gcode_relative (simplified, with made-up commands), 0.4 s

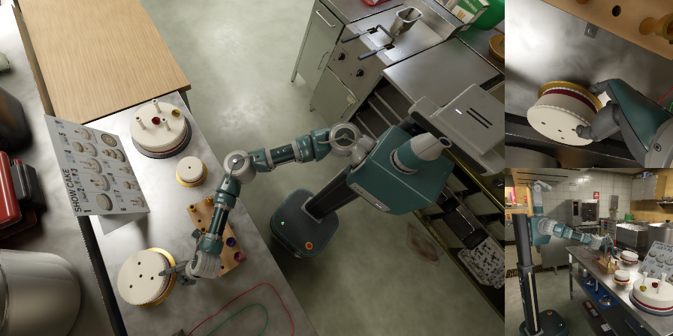R 720 -334 900, 76 -54 -35, -25 25 -93, 75, tips 15 12 125, 24 105 125, 6 100 125, -10 41 66, -21 39 59. Base. Camera 567 -173 1822, -35 -21 -91, -65 75 8

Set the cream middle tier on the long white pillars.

G91 G1 X0.0 Y-0.3 Z-0.1 A0.0 B0.0 C0.0 S64.7
M100 (thumb) 0.5 10.2 -1.0
M100 (index) -0.1 -8.6 2.8
M100 (middle) 0.0 -5.0 1.0
M100 (little) -0.3 0.0 -1.1
